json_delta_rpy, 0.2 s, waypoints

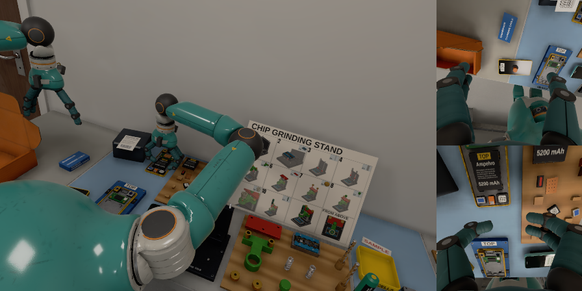R 538 -97 65, -1 1 -100, -16 -99 -1, 51, tips 0 -34 131, 12 33 132, -12 33 132. L 436 213 242, 0 0 -100, 0 -100 0, 126, tips 0 75 145, 12 -74 147, -12 -74 147. Base. Camera -237 -314 687, 84 4 -54, 14 -98 16

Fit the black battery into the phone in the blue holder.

{"right": {"position": {"x": 43.1, "y": -39.7, "z": -7.4}, "rotation": {"roll": -0.2, "pitch": -0.5, "yaw": 0.5}, "thumb": {"thumb_x": 0.0, "thumb_y": 0.0, "thumb_z": 0.6}, "index": {"index_x": 0.0, "index_y": -0.4, "index_z": 0.4}, "middle": {"middle_x": 0.0, "middle_y": -0.4, "middle_z": 0.4}}, "left": {"position": {"x": 0.0, "y": 0.0, "z": 0.4}}}
